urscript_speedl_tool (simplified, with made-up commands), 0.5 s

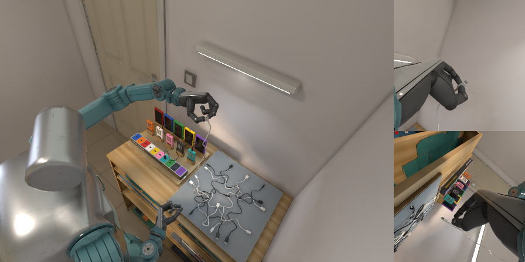R 2 914 404, 82 13 56, -56 0 83, 0, tips 16 38 124, 17 53 124, 6 44 74. L 75 425 466, 36 26 -90, -86 46 -21, 1, tips 19 -34 107, 19 -55 109, 6 -46 62. Base. Camera 1843, 6 71 70, 100 -9 0

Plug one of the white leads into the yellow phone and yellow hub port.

right: speedl(in_tool([0.000, 0.056, -0.015, -0.04, -0.11, 0.00]), a=5)
right: rq_move(255)
right: set_thumb([-0.002, -0.003, 0.002])
right: set_index([-0.002, 0.007, 0.003])
right: set_middle([0.001, 0.000, 0.001])
left: speedl(in_tool([-0.015, 0.105, -0.010, 0.00, 0.00, 0.00]), a=5)
left: rq_move(255)
left: set_thumb([0.000, 0.000, 0.000])
left: set_index([0.000, 0.000, 0.000])
left: set_middle([0.000, 0.000, 0.000])
set_base([0.000, 0.000, 0.000])
